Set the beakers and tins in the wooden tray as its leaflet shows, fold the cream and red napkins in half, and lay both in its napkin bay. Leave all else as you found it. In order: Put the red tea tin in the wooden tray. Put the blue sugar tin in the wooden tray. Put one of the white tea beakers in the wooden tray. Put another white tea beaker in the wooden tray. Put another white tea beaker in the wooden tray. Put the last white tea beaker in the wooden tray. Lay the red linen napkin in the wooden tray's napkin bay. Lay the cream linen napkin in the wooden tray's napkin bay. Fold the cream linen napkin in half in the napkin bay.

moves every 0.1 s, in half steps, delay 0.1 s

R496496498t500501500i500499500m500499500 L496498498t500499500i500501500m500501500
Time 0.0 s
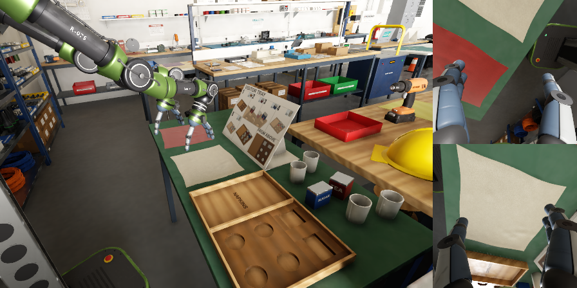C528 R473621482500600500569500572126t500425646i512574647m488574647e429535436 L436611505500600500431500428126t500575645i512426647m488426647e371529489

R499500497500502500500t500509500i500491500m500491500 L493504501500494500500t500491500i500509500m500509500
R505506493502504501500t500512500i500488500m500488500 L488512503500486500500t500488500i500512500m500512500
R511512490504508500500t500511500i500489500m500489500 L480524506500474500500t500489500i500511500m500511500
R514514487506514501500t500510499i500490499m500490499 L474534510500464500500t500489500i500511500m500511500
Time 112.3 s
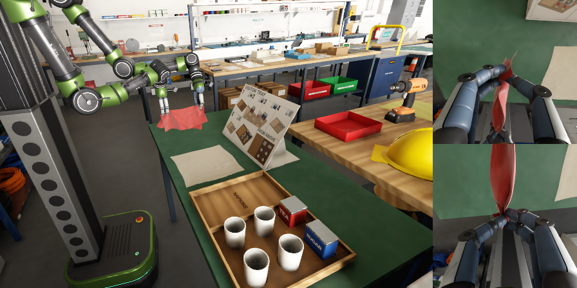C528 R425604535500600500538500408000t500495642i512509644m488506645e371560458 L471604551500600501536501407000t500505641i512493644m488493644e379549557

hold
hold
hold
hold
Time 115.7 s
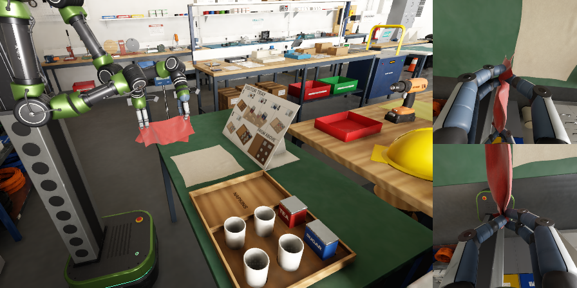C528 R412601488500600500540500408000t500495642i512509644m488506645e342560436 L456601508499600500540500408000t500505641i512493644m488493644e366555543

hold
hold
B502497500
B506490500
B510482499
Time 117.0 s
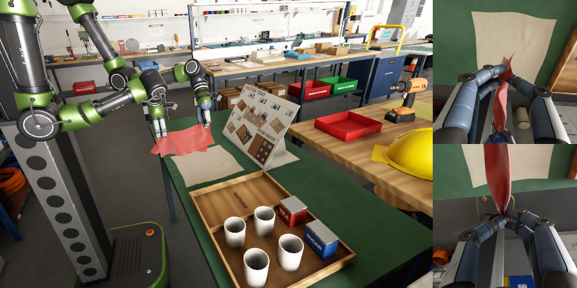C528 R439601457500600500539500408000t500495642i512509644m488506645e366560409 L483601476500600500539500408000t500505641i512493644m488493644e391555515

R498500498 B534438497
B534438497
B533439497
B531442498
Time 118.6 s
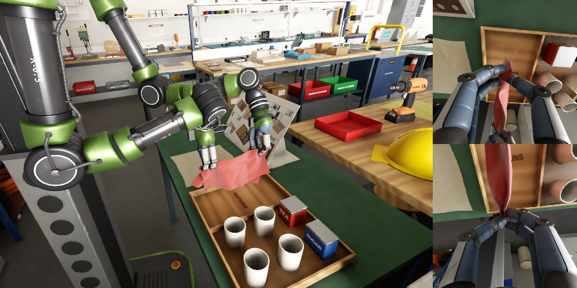C528 R485601402500600500537500407000t500495642i512509644m488506645e413560352 L530601420500600500538500407000t500505641i512493644m488493644e440556458

hold
hold
hold
hold
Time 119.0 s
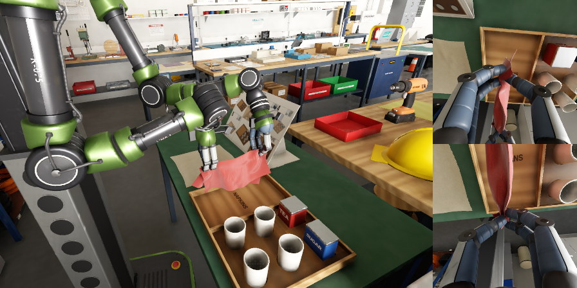C528 R485601402500600500537500407000t500495642i512509644m488506645e413560352 L530601420500600500538500407000t500505641i512493644m488493644e441555458

hold
hold
hold
hold
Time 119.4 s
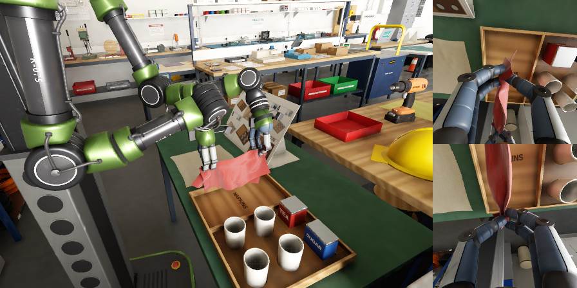C528 R485601402500600500537500407000t500495642i512509644m488506645e413560352 L530601420500600500538500407000t500505641i512493644m488493644e440555458

hold
hold
R511502484496498499500 L509500486496500499500
R526506466493498497500 L524504469493498497500
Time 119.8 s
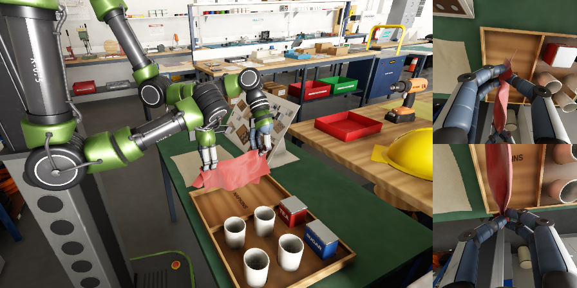C528 R485601402500600500537500407000t500495642i512509644m488506645e413560352 L530601420500600500538500407000t500505641i512493644m488493644e440555458

R544512442487498494500 L540508445487498494500
R553520426482498493500 L550514431484498493500
R550530423480498492500 L546520426480498492500
R541536429480498492500 L539526429480498492500
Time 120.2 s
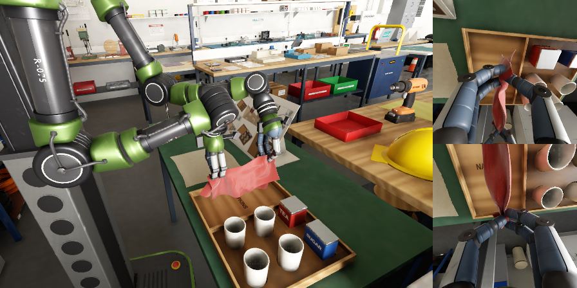C528 R493604392503600493538492408000t500495642i512509644m488506645e416561354 L537603410503600493538492408000t500505641i512493644m488493644e445553456

R526540444482498493500 L524530446482498491500
R515538464484498493500 L512530469484500491500
R502540489486500493500 L498536498486500493500
R494540509489500494500 L488540521489500494500
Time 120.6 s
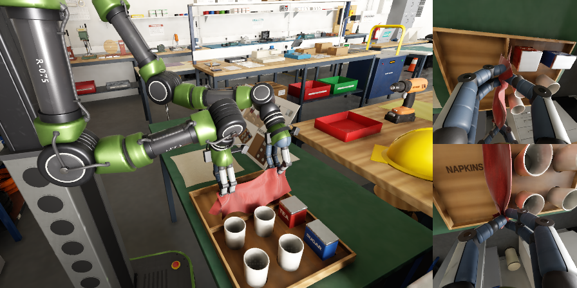C528 R498612382508598482539480410000t500495642i512509644m488506645e417561356 L542609401508598482538480410000t500504641i512493644m488493644e449551454

R488538523489500496500 L484542534489500496500
R487534525491500496500 L484540534491500496500
R487532527493500495500 L485540529491500496500
R487530525493500495500 L490540520493500495500
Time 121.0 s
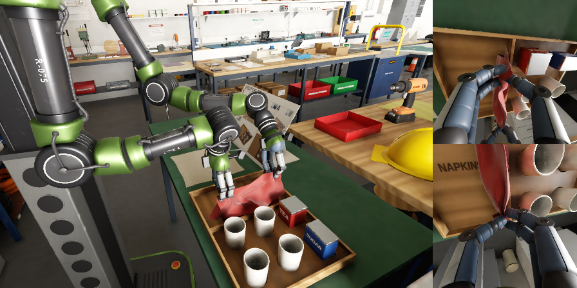C528 R497617385510597477538475411000t500495642i512509644m488506645e416561355 L540616406510597477538475411000t500504641i512493644m488493644e446553456

R487528525 L494536509
R488524521496500499500 L498532500496500499500
R493516514498500498500 L500520498
hold
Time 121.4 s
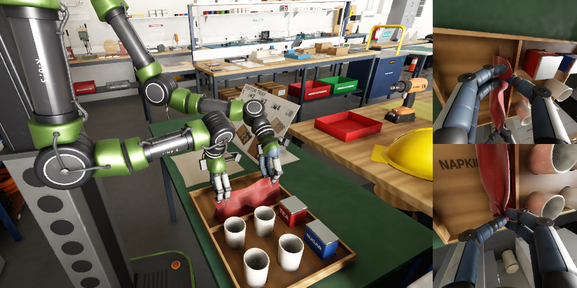C528 R495622389511596473538471412000t500495642i512508644m488506645e416561353 L539622407511596474537471412000t500504641i512493644m488493644e445554458

hold
R496498501
R496498501
hold
hold
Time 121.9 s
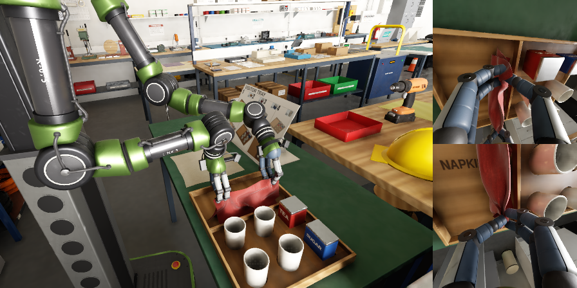C528 R495623389512596473537471412000t500495642i512508644m488506645e416561353 L540623407511596473537471412000t500504641i512493644m488493644e445553458

R498500502
hold
hold
R496498503
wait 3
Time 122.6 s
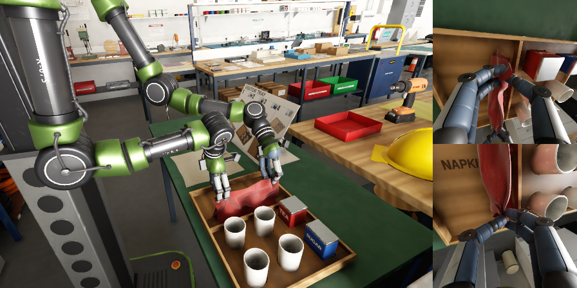C528 R495623390512596473537471412000t500495642i512508644m488506645e417561353 L540623407511596473537471412000t500504641i512493644m488493644e445553458

R502486491 L501490494
R507476482 L505484485
R510474469 L511484471
R513484465 L513492463
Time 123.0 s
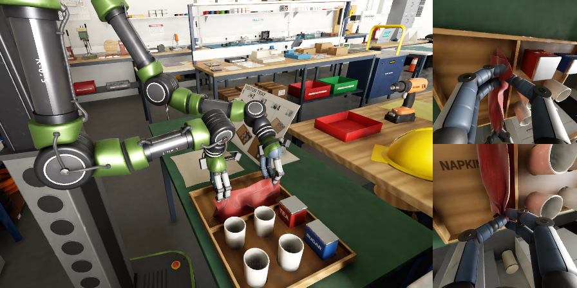C528 R496620388512596473537471412000t500495642i512508644m488506645e416561353 L540621406511596473537471412000t500504641i512493644m488493644e446553457

R511500471498500500500 L510502469
R505514485 L503514483498500498500
R496524503496500499500 L497520505495500497500
R489528518493500497500 L489524518493500497500
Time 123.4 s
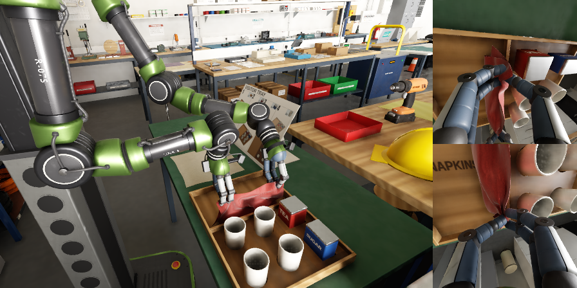C528 R498621384511596473538471412000t500495642i512508644m488506645e416561354 L542622401511596473537470412000t500504641i512493644m488493644e449551455

R484530532491500496500 L485524529493498495500
R481528538491500496500 L484524534491498496500
R482526540493500495500 L484522532491500496500
R483524536493500495500 L485518529491500496500
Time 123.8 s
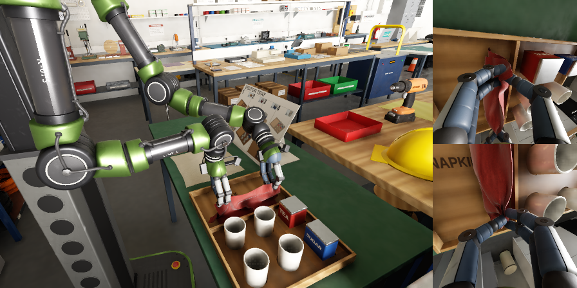C528 R495626389514594467537465414000t500495642i512508644m488506645e417561352 L540627406514594468537465414000t500504641i512493644m488493644e446553458

R489516525 L490512520
hold
R497500505
hold
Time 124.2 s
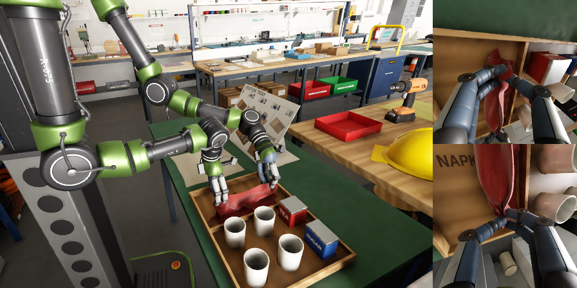C528 R494629392515593465536462415000t500495642i512508644m488506645e418561352 L539629409515593465536462415000t500504641i512493644m488493644e444554459

hold
R501492496504500501500 L501482494505500503500
R502488489509500504500 L502464489509500504500
R505482485511500506500 L505448483511500504500
R506480480513500506500 L506448478513500506500
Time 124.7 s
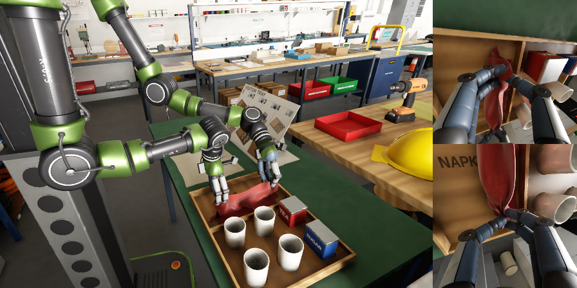C528 R494627392514594469537466414000t500495642i512508644m488506645e418561352 L539626408514594468537466414000t500504641i512493644m488493644e445554459

R508480480511500504500 L510456469511500506500
R508482478511500504500 L513468463511500504500
R510486478509500504500 L514480458509500504500
R508488480 L513488463509500502500
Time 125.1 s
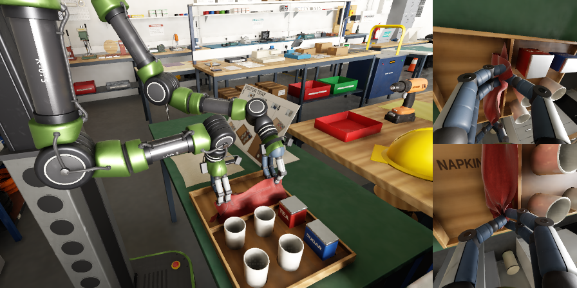C528 R496624388511597476538474411000t500495642i512508644m488506645e416561354 L542618402511596476538473411000t500504641i512493644m488493644e448552455

R506492487504500501500 L509494474
hold
R498498498500500500500
hold
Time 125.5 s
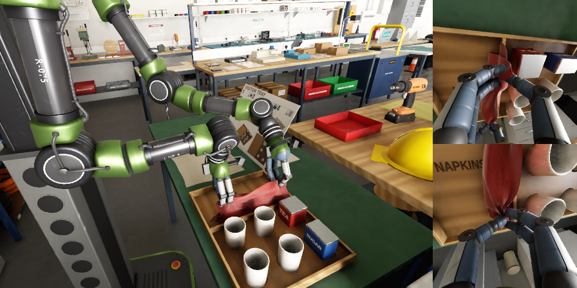C528 R497623386510597478538476411000t500495642i512508644m488506645e416561354 L543618398510597478538476411000t500504641i512493644m488493644e450550453

hold
hold
L498498500
L497500505
R496500503498500498500 L494504511498500498500
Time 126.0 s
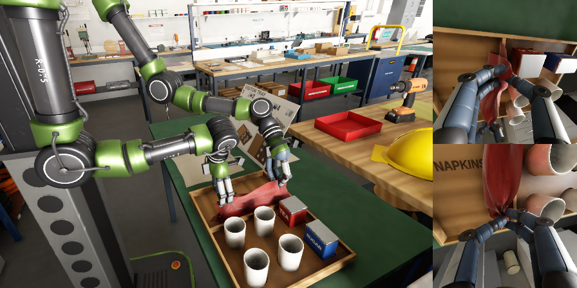C528 R497623386510597478538476411000t500495642i512508644m488506645e416561354 L543618398510597478538476411000t500504641i512493644m488493644e450550453

R495500505496500499500 L491510518496500499500
R495502505 L491516518
R495502505498500498500 L493522514496500499500
R496504503498500498500 L496524509
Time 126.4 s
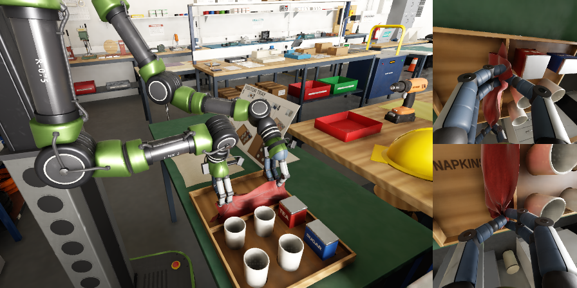C528 R496624386510597476538474411000t500495642i512508644m488506645e416561354 L542620401510597476538474411000t500504641i512493644m488493644e449551454

R496504503 L497520505
hold
hold
hold
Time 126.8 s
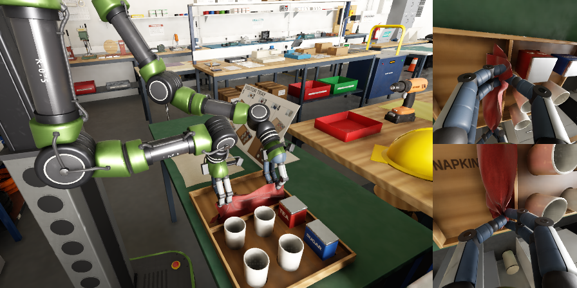C528 R496624387511596475538473411000t500495642i512508644m488506645e416561354 L542623401511596475538473412000t500504641i512493644m488493644e449551455

hold
R492500512498500498500 L493500514498500498500
R488502523495500497500 L487502525493500497500
R484504532491500496500 L482506534491500496500
R483506536491500496500 L483508536491500496500
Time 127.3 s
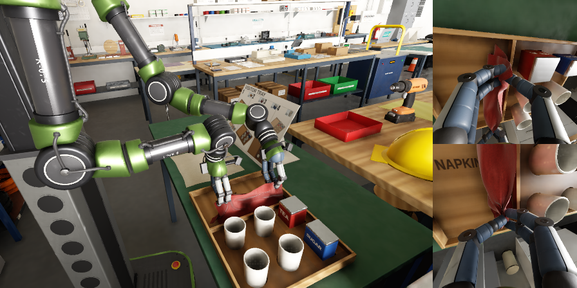C528 R495625389512596473537471412000t500495642i512508644m488506645e416561353 L541624404511596473538471412000t500504641i512493644m488493644e448552456

R483510538489500496500 L483512536489500496500
R483514538489500496500 L485514536489500494500
R484518534489500494500 L484518534487500494500
R484518532489500494500 L486520531487500494500
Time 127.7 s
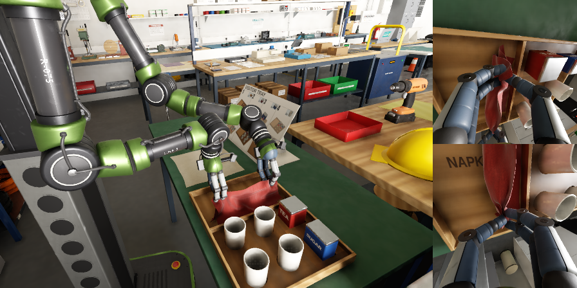C528 R493627395514593467537464414000t500495642i512508644m488506645e418561352 L538626410514593467537464414000t500504641i512493644m488493644e444554459

R485518527489500494500 L485522527489500494500
R489516525491500496500 L489520525489500496500
R491512516493500497500 L491514516493500497500
hold
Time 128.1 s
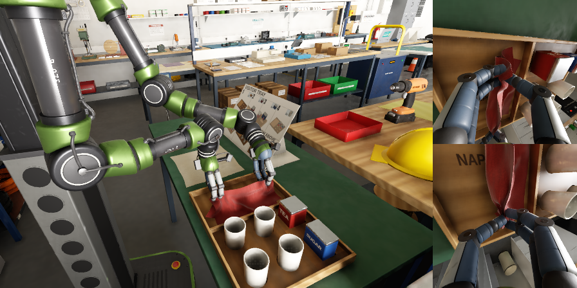C528 R491630399517590461535457417000t500495642i512508644m488506645e421561352 L537630414517590460536457417000t500504641i512493644m488493644e441556462

hold
hold
hold
hold
R495508507498500498500 L494506509498500498500
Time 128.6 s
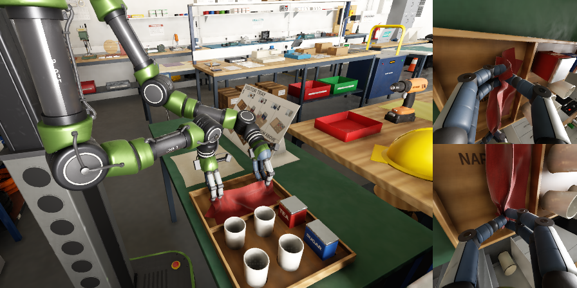C528 R491630400517590460535456417000t500495642i512508644m488506645e422561352 L536630415517590460536456417000t500504641i512493644m488493644e441556463

R491516516493500497500 L490516520493500497500
R488522523491500496500 L485524529491500496500
R487522525491500496500 L485524529491500496500
R488520523493500497500 L487522527493500497500
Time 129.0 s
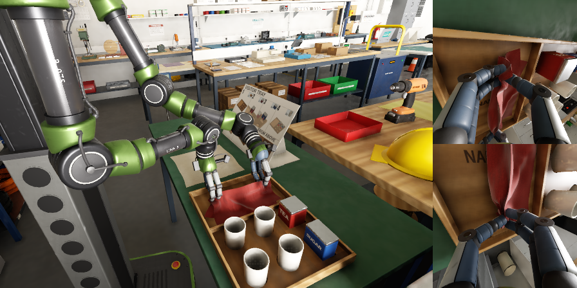C528 R489634403519588456534452419000t500495642i512508644m488506645e424561353 L535633418519588456535452419000t500504641i512493644m488493644e440556464

R489518518496500499500 L488518523495500497500
R494512511 L493512514
hold
hold
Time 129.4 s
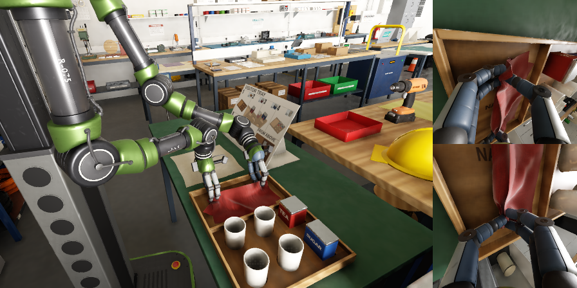C528 R488636405519587454534450420000t500495642i512508644m488506645e426562355 L534636421520587454534450420000t500504641i512493644m488493644e440556465

hold
R496500501 L498498502500500502500
R496500503502500500500t500509495i500495498m500490495 L496498503502500502500t500492496i500507497m500507497
R496498503504500501500t500495501i500504501m500504499 L497498505504500501500t500506501i500495501m500496500
Rt500485504i500511503m500513502 L495500505504500501500t500515504i500488503m500488502
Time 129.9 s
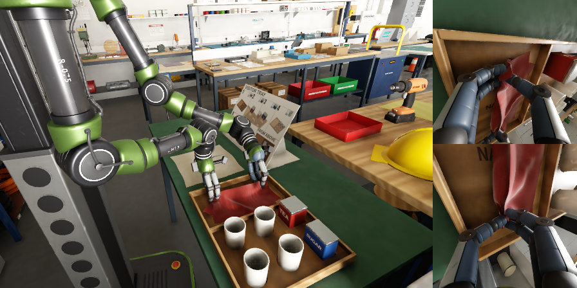C528 R488636406519587455534451420000t500495642i512509644m488506645e426562354 L534636422519587455534451420000t500505641i512493644m488493644e440556465

R498498500504500501500t500483504i500512503m500515502 L497498505504500501500t500518505i500486503m500486503
R496500503504500501500i500509502 L495498505505500503500t500513503m500489502
R496500503505500503500t500495501i500504501m500505501 L497498505505500503500t500505501i500495501m500495501
R497498505507500503500i500501500m500501500 L495498505507500503500i500499500
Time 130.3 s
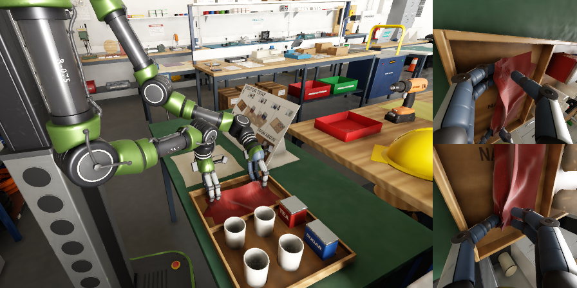C528 R488636406519588457534453419022t500480645i512519646m488519647e425562354 L533636423519588457535453419022t500520646i512481647m488481647e439556465

R497498505509500502500 L495498507509500502500
R495498507509500504500 L494496509509500502500
R495498507511500504500 L494496511509500504500
R495496507511500504500 L492496512511500504500
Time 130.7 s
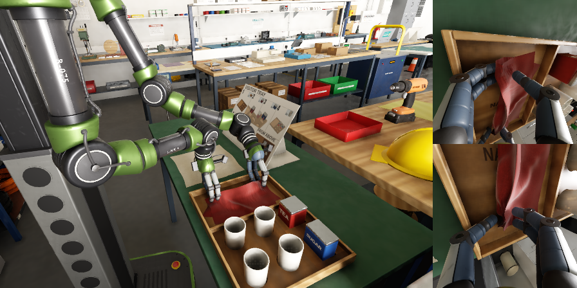C528 R487636407517590461535457417025t500478646i512520647m488520647e425562354 L533636424517591461536457417024t500521646i512480647m488480647e438557465

R495496507511500504500 L493498514511500504500
R494496509511500504500 L492498512511500504500
R492494512511500506500 L493494514511500506500
R491488516513500506500 L489486518513500506500
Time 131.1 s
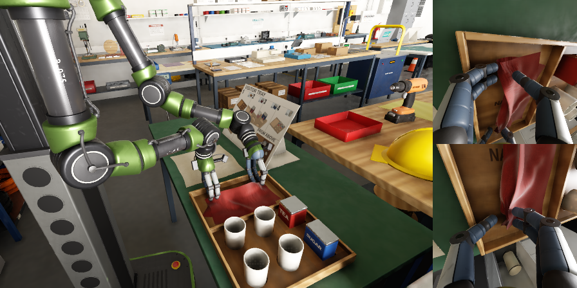C528 R487636409514594468536465414025t500478646i512520647m488520647e424561353 L531636426514593467537464414024t500521646i512480647m488480647e437557465

R489474518516500507500 L488472523516500507500
R490460520516500507500 L488460523518500507500
R489448518516500507500 L490448522516500507500
R491444516513500506500 L489444518513500506500
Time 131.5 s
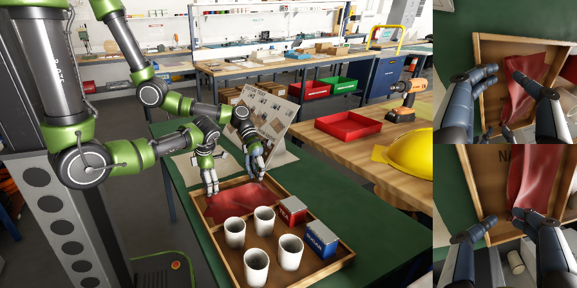C528 R485632412511596475538473411025t500478646i512520647m488520647e423561352 L530632430511596475538473412024t500521646i512480647m488480647e435558465

R494460509 L492458512509500504500
R497478505
hold
hold
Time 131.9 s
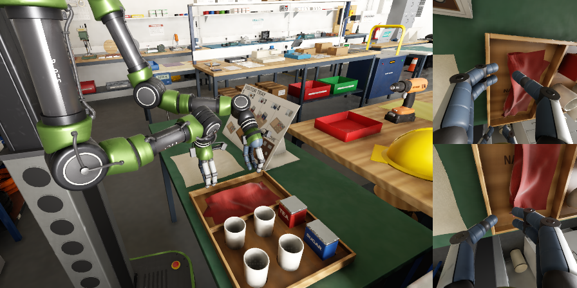C528 R484625414508598481538479410025t500478646i512520647m488520647e422561352 L529625432508598481539479410024t500521646i512480647m488480647e432558465

hold
R502502481504500501500t500497500i500504500m500504500 L507502486504500501500t500504500i500496500m500496500
R508506460509500504500t500493500i500508500m500508500 L518504468509500502500t500508500i500492500m500492500
R517510433515500505500 L531508449513500506500
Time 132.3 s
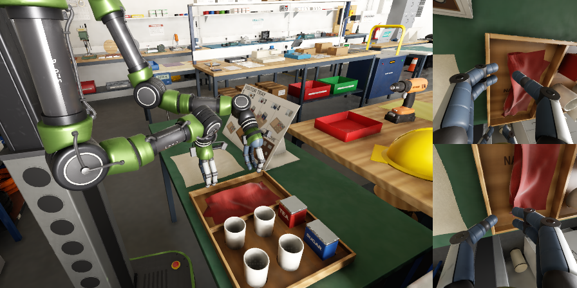C528 R485625414508598481538480410026t500478646i512521647m488521647e422561352 L529625432508598482539480410026t500522646i512480647m488479647e433558465

R522512418518500507500 L536510436518500507500i500495500
R527514411520500508500 L541512431520500508500
R525514411520500508500 L541512429520500508500
R522512424516500507500 L535510440518500507500
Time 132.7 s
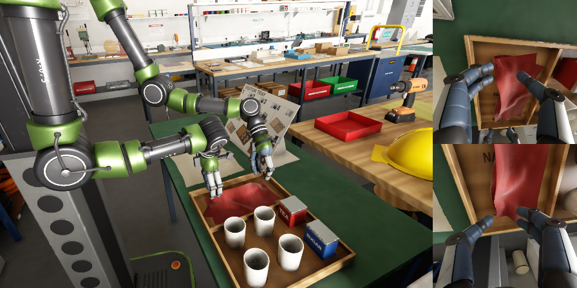C528 R488627401504600491539490408039t500472646i512528647m488528647e416561352 L535627423504600491539490408040t500529646i512473647m488472647e443555460

R517508442511500504500 L528506454513500506500
R509504465507500503500 L515502473
hold
hold
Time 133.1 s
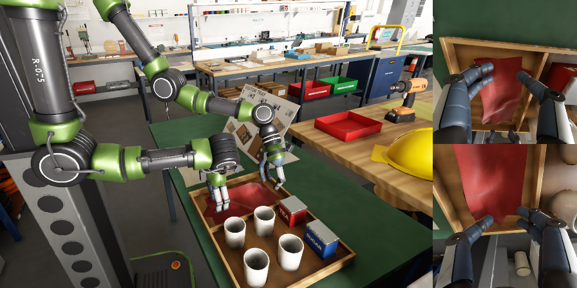C528 R492629390500600500539500408039t500471646i512528647m488528647e415561356 L541629414500600500539500408040t500529646i512472647m488472647e454548453

hold
hold
hold
L498500502
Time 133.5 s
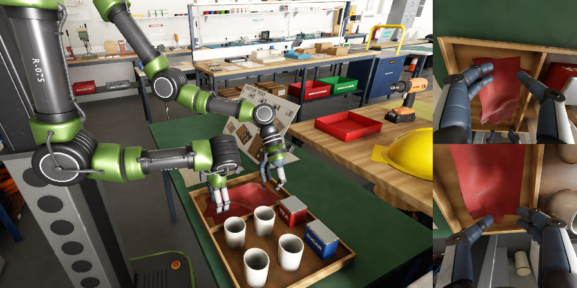C528 R492629390500600500539500408039t500471646i512528647m488528647e415561356 L541629413500600500539500408040t500529646i512472647m488472647e454548453

hold
hold
hold
R493500504503500495500t500509500i500492500m500491500 L498500502502500500500t500499500
R489502506505500493500t500513500i500488500m500487500 L499502504504500499500
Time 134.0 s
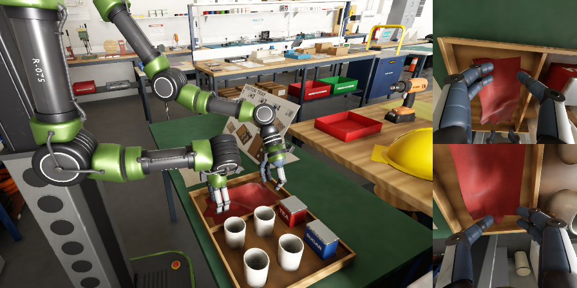C528 R492629390500600500539500408039t500472646i512528647m488528647e415561356 L541629413500600500539500408040t500529646i512472647m488472647e454548453

R485504509508500490500i500488500m500488500 L499504504506500499500
R484506509508500490500i500495500m500494500 L497506505508500498500
R484506509508500490500t500502499m500498499 L497506505508500498500
R484506509508500490500t500505498i500497499m500496499 L499506504506500499500
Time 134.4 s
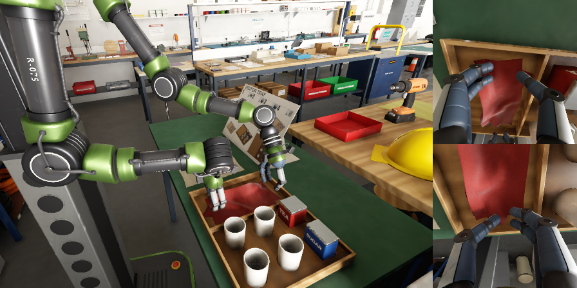C528 R490630391505600505539502408015t500484646i512517647m488516647e411560355 L541630414500600504539503408039t500529646i512472647m488472647e455548453

R484506509508500490500t500501500i500497500m500498500 L499506506506500499500
R486506511510500490500m500499500 L499506504506500499500
R484506511511500492500 L499506504506500499500
R484506511511502492500 L499504504506502499500
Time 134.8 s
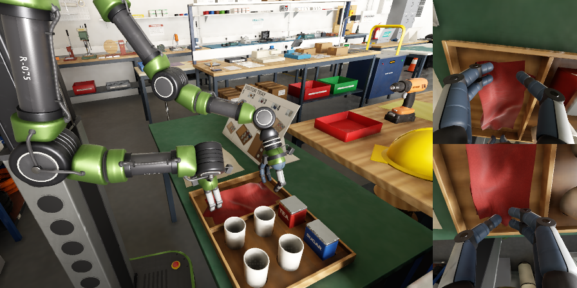C528 R488631393511599510539505408011t500485645i512514647m488514647e406559354 L541631415501600507539506408039t500528646i512472647m488472647e455548452

R484506509508502490500 L499504504506502499500
R484506509508502490500 L499506504508500498500
R485506509508500490500 L499508504508500498500
R485510509508500490500 L499510504506500499500
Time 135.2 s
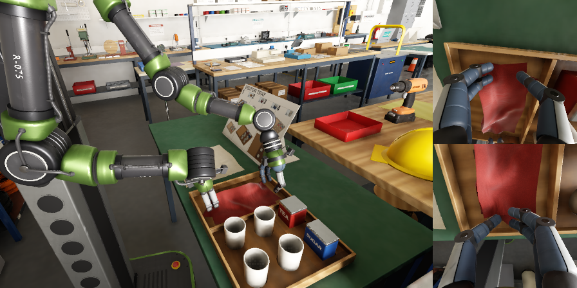C528 R486632395516597515539508408012t500485646i512514647m488514646e402557353 L541633416502599511539510408039t500528646i512472647m488472647e456547451

R487520509507500493500 L499520504504500499500
R491530506 L499530504
R495530503 L498530502502500500500
R496524501 L498522500
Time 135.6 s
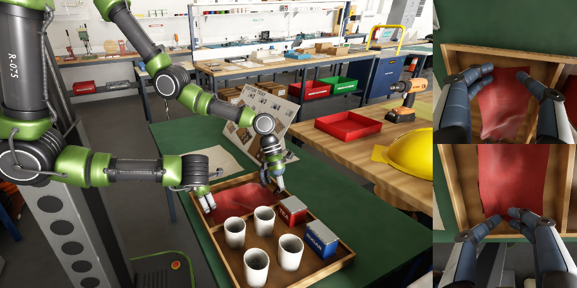C528 R484636396520596519539510409012t500485646i512514647m488514646e399557353 L541637416502599514539512409039t500528646i512472647m488472647e457546450

R498514500502500500500 L498512500
hold
hold
Lt500502500
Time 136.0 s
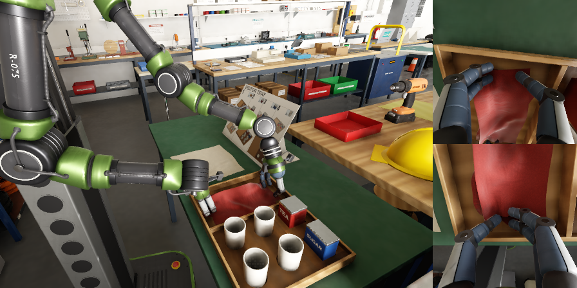C528 R484638396520596520539510409011t500485646i512514647m488513646e400557353 L542638416502599514539512409038t500527645i512472647m488472647e459544450

Rm500502501
hold
Rm500502502 Lt500503501
Rm500503502
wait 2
Rm500504502 Lt500503502
hold
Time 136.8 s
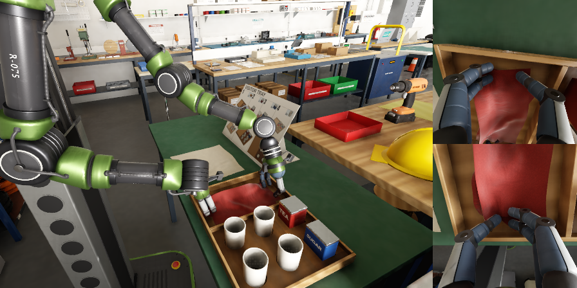C528 R484638396520596520539510409011t500485646i512514647m488513646e400557353 L542638416502599514539512409039t500528645i512472647m488472647e459544450

hold
Rm500504502 Lt500504501
Rm500505502
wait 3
Rm500505502
hold
Rm500505502 L495506503
Lt500502500
hold
Rm500505503
hold
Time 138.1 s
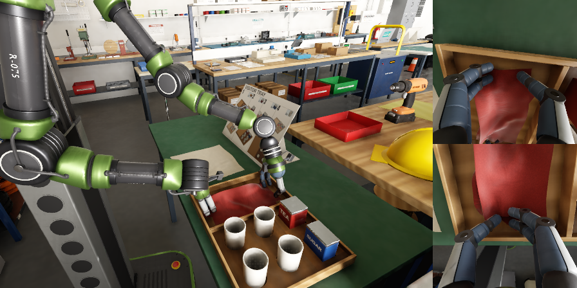C528 R484638396520596520539510409012t500485646i512514647m488514646e400557353 L542638416502599513539511409040t500530645i512472647m488472647e459544450

hold
R501504496m500506502 L496504499t500501501
R504504489 L495504495
R505504483 L496504493
R506502480 L496504491
